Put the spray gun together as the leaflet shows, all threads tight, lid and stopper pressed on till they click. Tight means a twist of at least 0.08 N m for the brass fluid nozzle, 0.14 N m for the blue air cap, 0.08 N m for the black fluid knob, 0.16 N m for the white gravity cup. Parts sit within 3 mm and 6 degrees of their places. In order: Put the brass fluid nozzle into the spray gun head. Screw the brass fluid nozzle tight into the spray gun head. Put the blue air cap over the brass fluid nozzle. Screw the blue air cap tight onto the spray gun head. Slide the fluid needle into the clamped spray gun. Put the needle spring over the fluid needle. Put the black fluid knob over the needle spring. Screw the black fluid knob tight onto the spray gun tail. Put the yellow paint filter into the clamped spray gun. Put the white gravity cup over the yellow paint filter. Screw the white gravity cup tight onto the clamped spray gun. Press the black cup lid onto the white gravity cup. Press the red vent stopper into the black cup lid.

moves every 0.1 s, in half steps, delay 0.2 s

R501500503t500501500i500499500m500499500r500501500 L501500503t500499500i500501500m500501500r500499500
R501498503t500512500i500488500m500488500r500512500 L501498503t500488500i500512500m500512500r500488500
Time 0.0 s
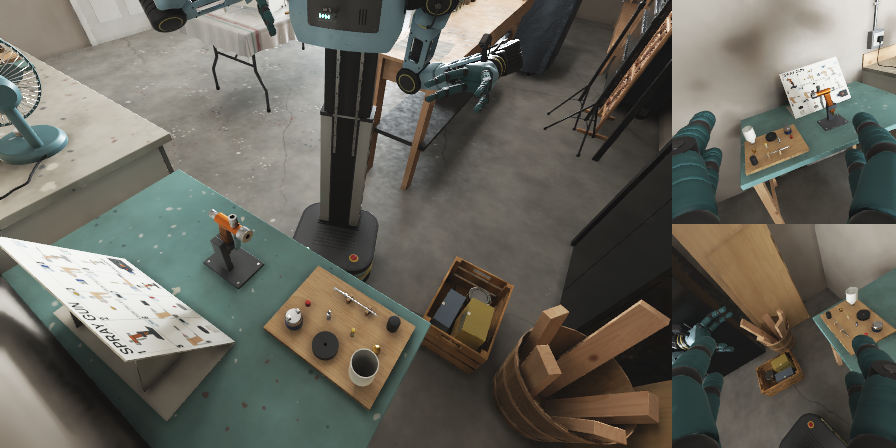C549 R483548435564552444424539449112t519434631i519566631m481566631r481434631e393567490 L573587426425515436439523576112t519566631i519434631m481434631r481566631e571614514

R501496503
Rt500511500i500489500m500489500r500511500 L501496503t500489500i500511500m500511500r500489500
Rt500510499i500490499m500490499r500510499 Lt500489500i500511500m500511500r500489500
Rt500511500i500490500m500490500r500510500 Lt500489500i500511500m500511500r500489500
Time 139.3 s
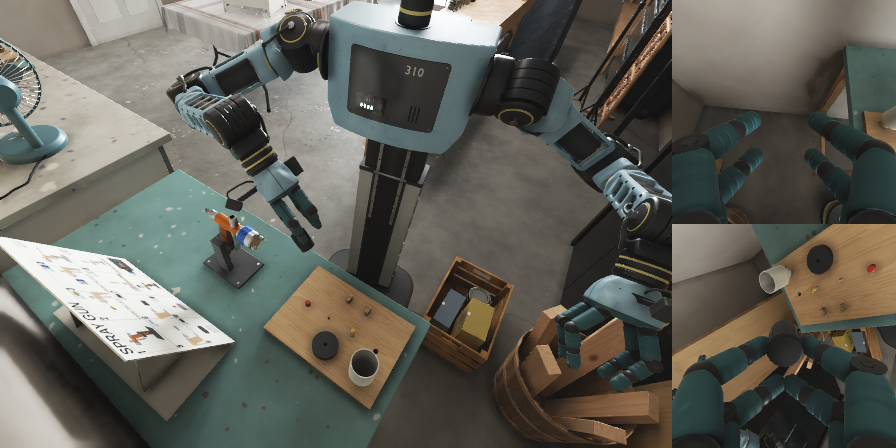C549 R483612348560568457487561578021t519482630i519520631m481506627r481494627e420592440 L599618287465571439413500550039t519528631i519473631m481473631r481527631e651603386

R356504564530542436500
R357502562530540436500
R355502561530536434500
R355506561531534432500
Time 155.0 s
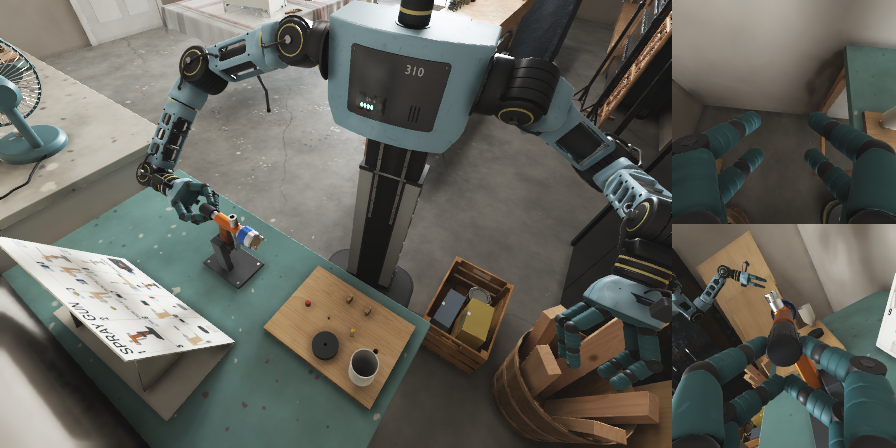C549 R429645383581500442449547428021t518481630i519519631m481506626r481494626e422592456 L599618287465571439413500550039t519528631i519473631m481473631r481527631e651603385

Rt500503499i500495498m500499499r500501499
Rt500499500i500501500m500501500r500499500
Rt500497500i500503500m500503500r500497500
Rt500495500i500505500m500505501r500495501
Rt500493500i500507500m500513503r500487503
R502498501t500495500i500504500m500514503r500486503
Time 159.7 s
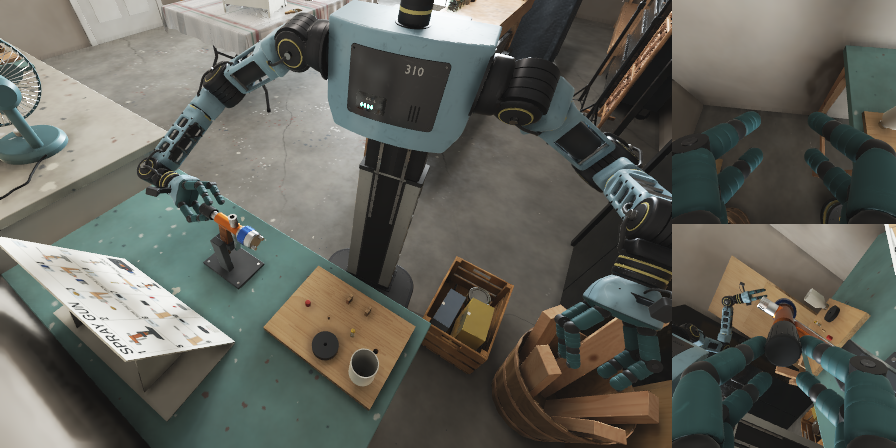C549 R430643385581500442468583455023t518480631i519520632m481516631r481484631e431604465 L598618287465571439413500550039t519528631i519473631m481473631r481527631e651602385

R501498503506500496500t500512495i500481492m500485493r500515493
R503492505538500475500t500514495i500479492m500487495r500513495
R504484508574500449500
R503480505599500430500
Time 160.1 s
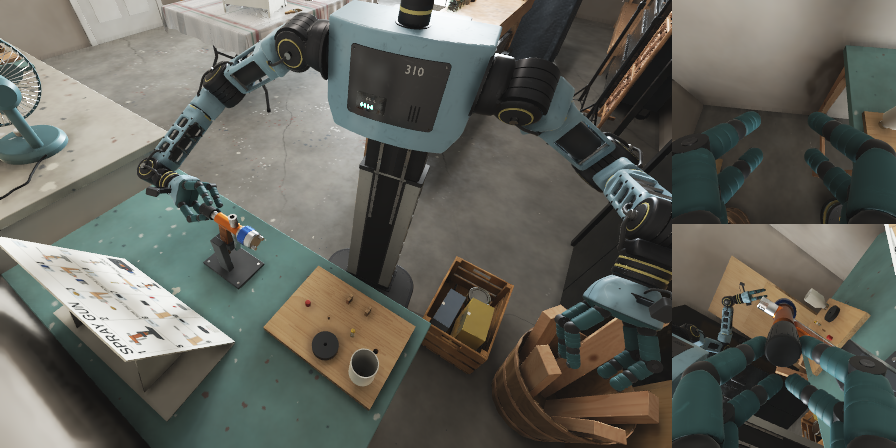C549 R430643385581500442472587461021t518481630i519518631m481506626r481494626e430604465 L598618287465571439413500550039t519528631i519473631m481473631r481527631e651602385

R501478503608500422500m500493497
R498476499611500421500
R495478496611500421500
R494480494610500423500
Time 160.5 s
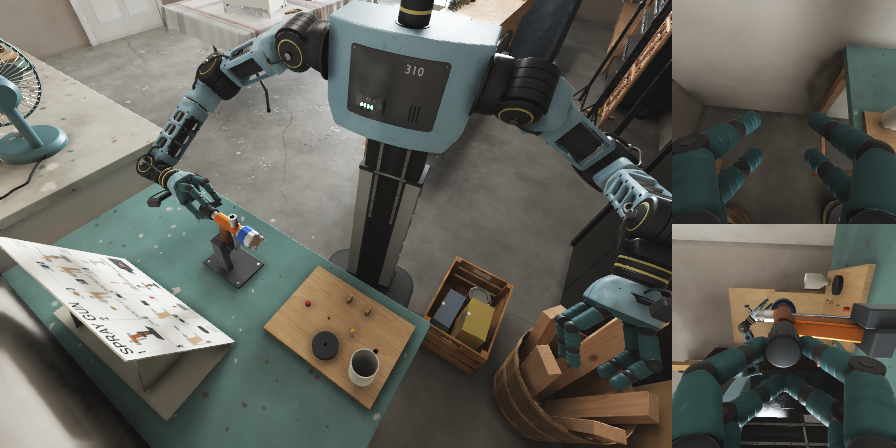C549 R431639385581500442515597521021t518481630i519519631m481506627r481494627e427597466 L598618287465571439413500550039t519528631i519473631m481473631r481527631e651602385

R492482491610500423500
R489486488611500421500
R488490485611500421500
R488494485611500421500
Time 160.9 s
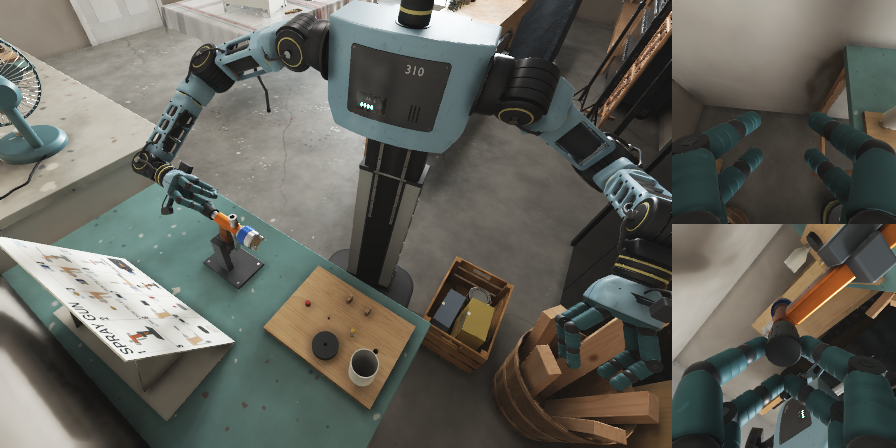C549 R430637384582501442548556568021t518481630i519519631m481506627r481494627e424593464 L598618287465571439413500550039t519528631i519473631m481473631r481527631e651602385

R488500485611500421500
R488504485611500421500
R490508486611500421500
R491512489610500423500
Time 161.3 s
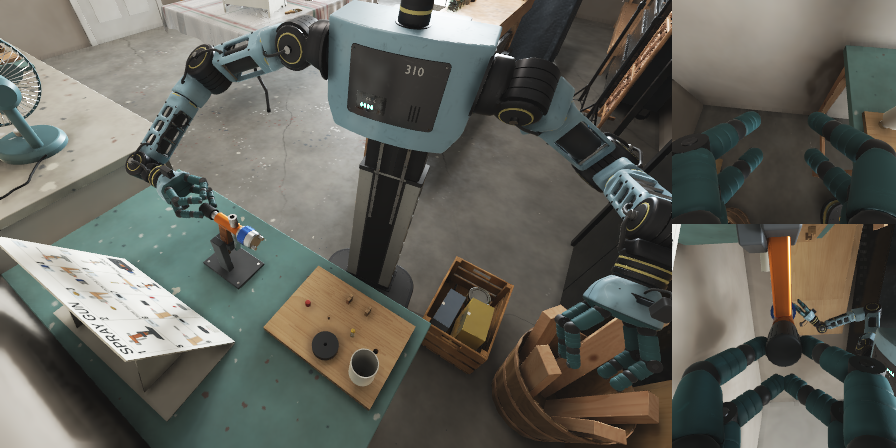C549 R427636380582500442556476579021t518481630i519519631m481506627r481494627e424594461 L598618287465571439413500550039t519528631i519473631m481473631r481527631e651602385

R492514491610500423500
R494518494613500422500
R497520497613500422500
R500520500611500421500
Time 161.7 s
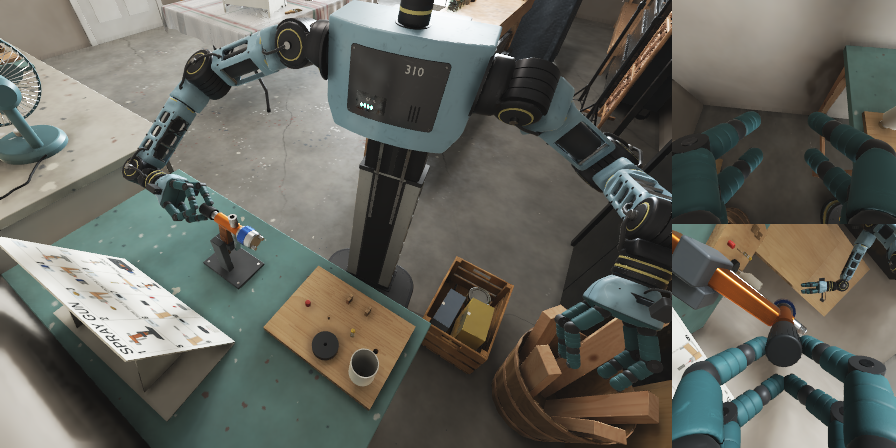C549 R426638378581500442528413540021t518481630i519519631m481506627r481494627e423596457 L598618287465571439413500550039t519528631i519473631m481473631r481527631e651602386

R503520505611500421500
R504520508611500421500
R507518511611498421500
R510514514611498421500
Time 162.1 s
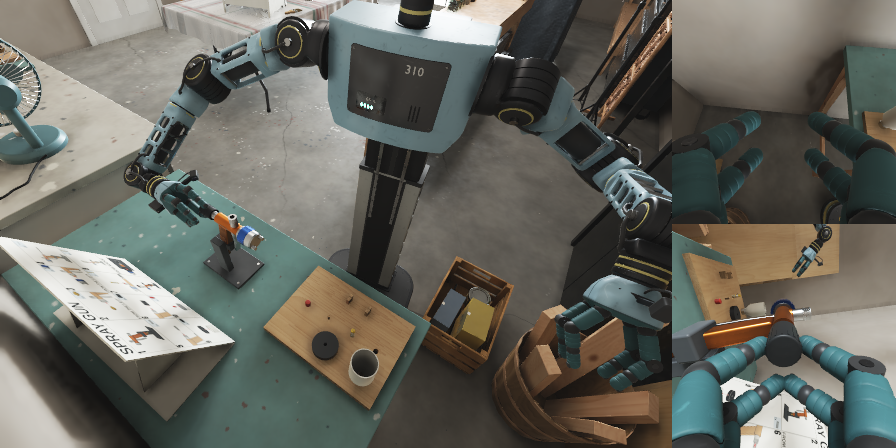C549 R426642378581500442481405475021t518481630i519519631m481506627r481494627e423597454 L598618287465571439413500550039t519528631i519473631m481473631r481527631e651603386

R511512516611498421500
R513508519611500421500
R513504519610500423500
R513500519610500423500
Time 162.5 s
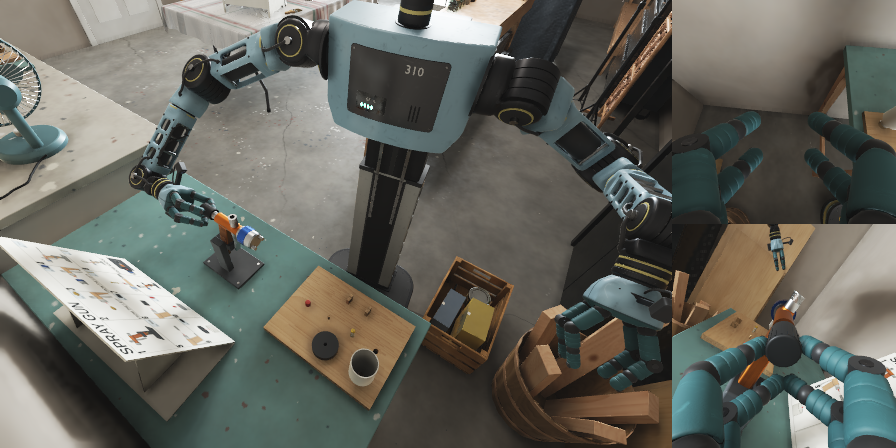C549 R427645380581500442444469423021t518481630i519519631m481506627r481494627e423595455 L598618287465571439413500550039t519528631i519473631m481473631r481527631e651602386

R513494519605498425500
R510494514573498446500
R504496508537500472500
R503498505511500491500
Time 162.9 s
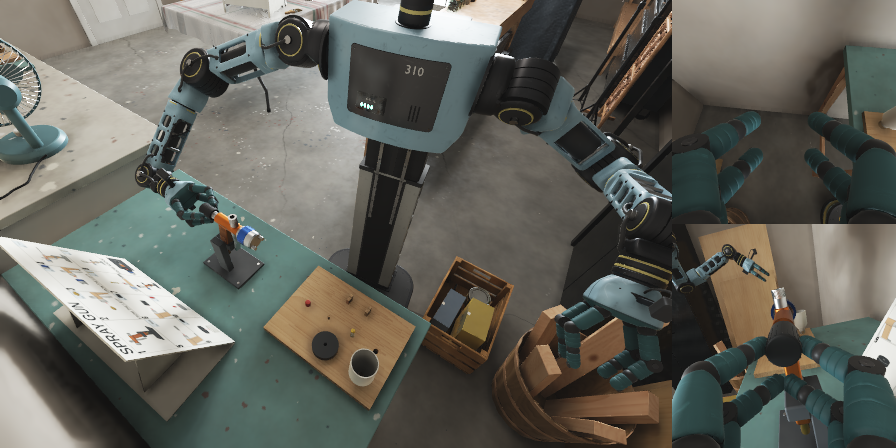C549 R429645383581500441445537425021t518481630i519519631m481506627r481494627e422592457 L598618287465571439413500550039t519528631i519473631m481473631r481527631e651602386

hold
hold
Rt500509498i500483494m500495498r500505498
Rt500503499i500494498m500498499r500502499
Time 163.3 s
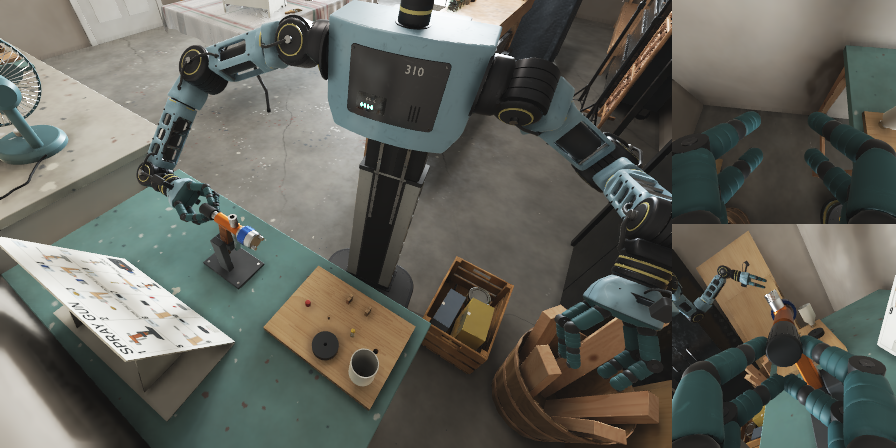C549 R430645383581500441449548429023t518481631i519520631m481506627r481493627e422592457 L598618287465571439413500550039t519528631i519473631m481473631r481527631e651602386

Rt500499500i500501500m500501500r500499500
Rt500497500i500503500m500503500r500497500
Rt500495500i500505500m500505500r500495500
Rt500492500i500507499m500514502r500486502
Rt500496500i500505499m500515503r500485503
Ri500502500m500513503r500487503
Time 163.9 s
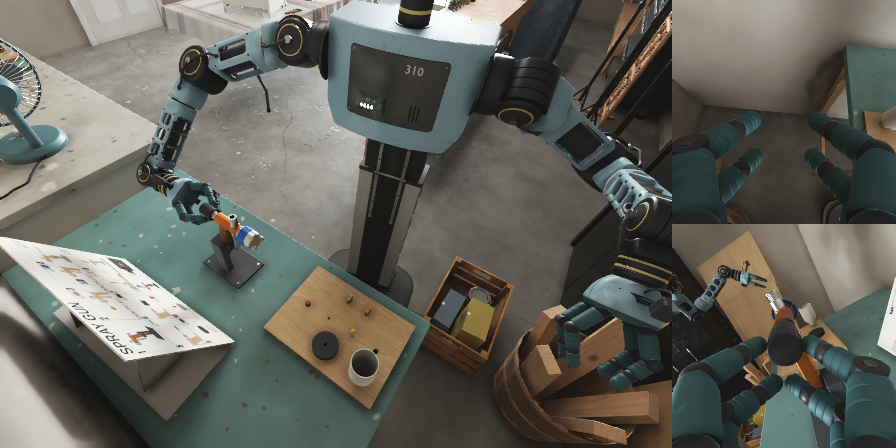C549 R430645383581500441449548429032t518476631i519524631m481512628r481488628e422592457 L598618287465571439413500550039t519528631i519473631m481473631r481527631e651602386

R500500500494500504500m500508502r500492502
R497502495463500528500
R493502489427500554500m500503501
R491502484401500570500
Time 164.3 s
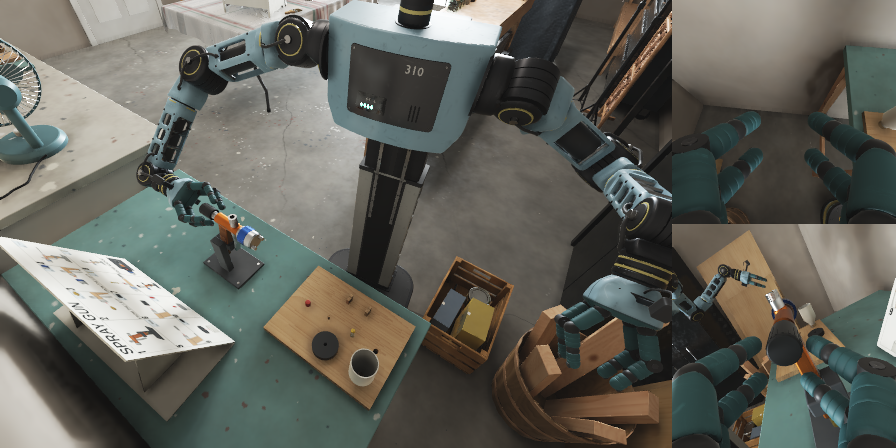C549 R429645383581500442447541426036t518474631i519526631m481524631r481476631e422592457 L598618287465571439413500550039t519528631i519473631m481473631r481527631e651602385

R489498484392500578500r500499500
R489494484390500577500e503512486
R490490486389500579500
R489486488389500579500
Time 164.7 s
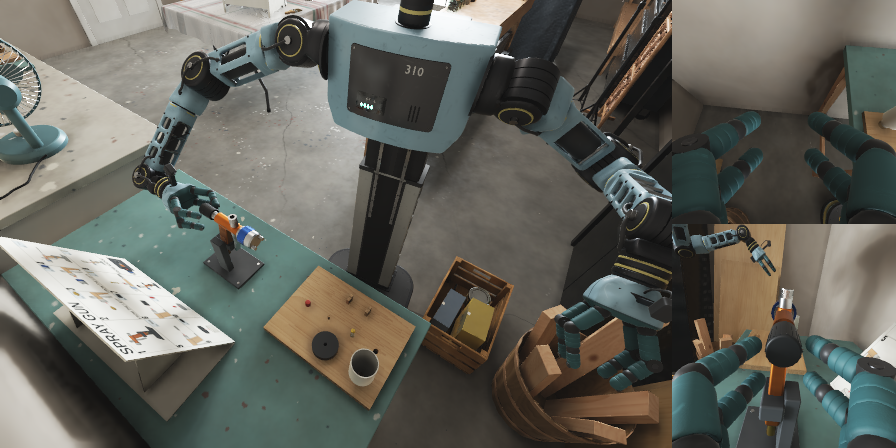C549 R427645380581500442445466423036t518474631i519526631m481526631r481475631e423595455 L598618287465571439413500550039t519528631i519473631m481473631r481527631e651602385

R493482489387500578500
R496480494389500579500
R497478497389502579500
R500478500389502579500
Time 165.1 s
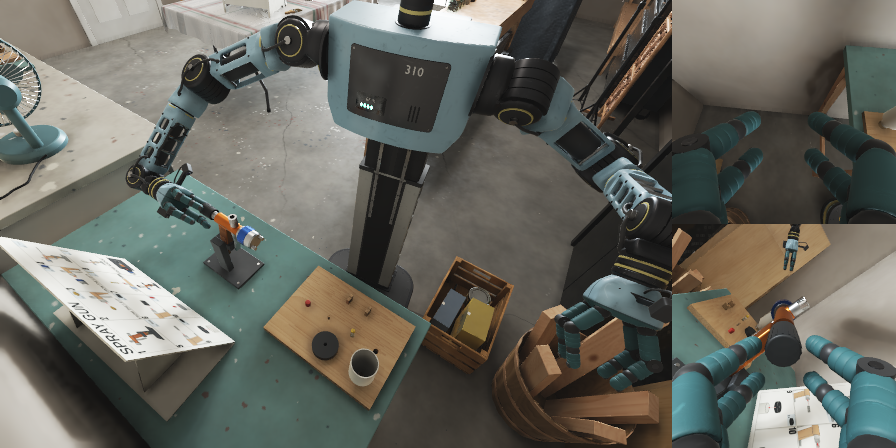C549 R426642378582500442477408469036t518474631i519526631m481526631r481474631e423596454 L598618287465571439413500550039t519528631i519473631m481473631r481527631e651603385

R501478503389500579500
R504478506389500579500
R507480511389500579500
R510482514389500579500
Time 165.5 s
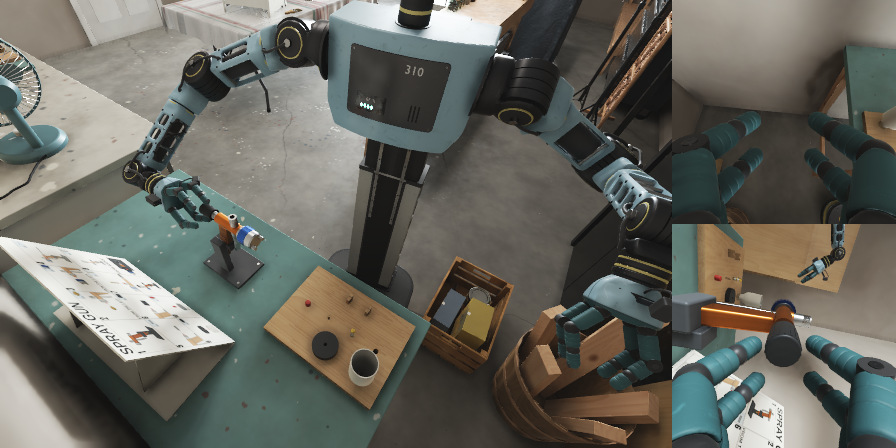C549 R426639378581500442524409534036t518474631i519526631m481526631r481474631e423595457 L598618287465571439413500550039t519528631i519473631m481473631r481527631e651603385

R511486516389500579500
R513490517389500579500
R513494519389500579500
R515498520389500579500
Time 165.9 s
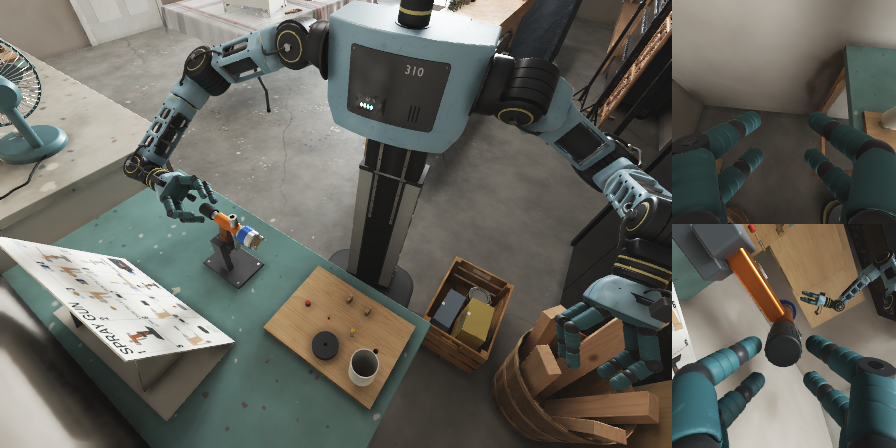C549 R427636380581500442556469577036t518474631i519526631m481526631r481474631e423593461 L598618287465571439413500550039t519528631i519473631m481473631r481527631e651603385

R515502520389498579500e503496516
R513506519389498579500e504502512
R511512516387500578500e507508511
R510516514387500578500e511518510
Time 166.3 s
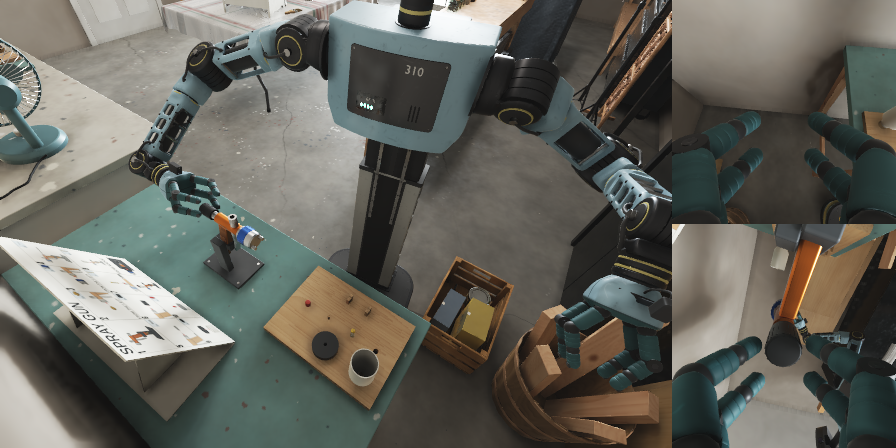C549 R430636383581501442550549571036t518474631i519526631m481526631r481474631e424592464 L598618287465571439413500550039t519528631i519473631m481473631r481527631e651603385

R509518511389500579500
R506518508389500579500
R504520506389500579500
R501522503389500579500
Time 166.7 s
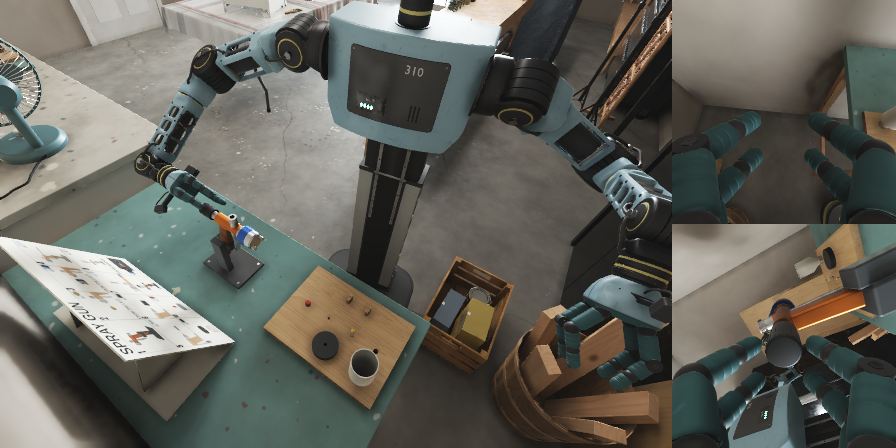C549 R431640385581501442513597519036t518474631i519526631m481526631r481474631e426596466 L598618287465571439413500550039t519528631i519473631m481473631r481527631e651603385

R499520497395500575500
R499514497426500551500
hold
hold
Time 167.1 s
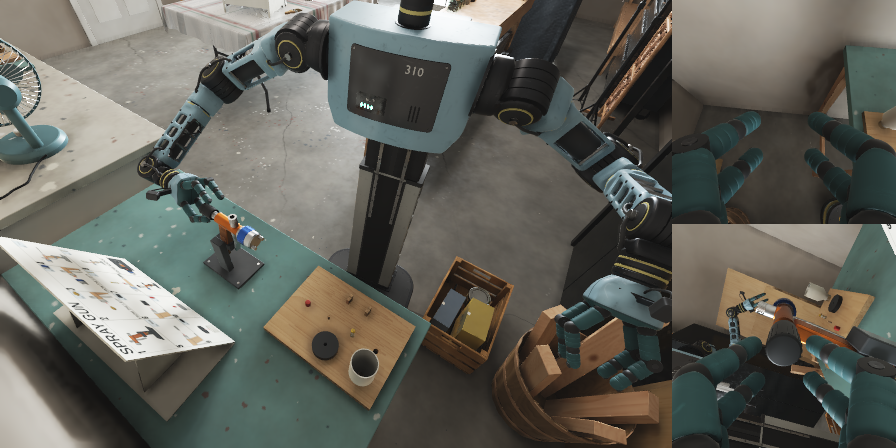C549 R431643385581500442469585457036t518474631i519526631m481526631r481474631e430603465 L598618287465571439413500550039t519528631i519473631m481473631r481527631e651603385

hold
hold
Rt500505500i500494500m500493500r500505500
Rt500511500i500488500m500488500r500511500
Rt500509501i500491500m500492500r500509501
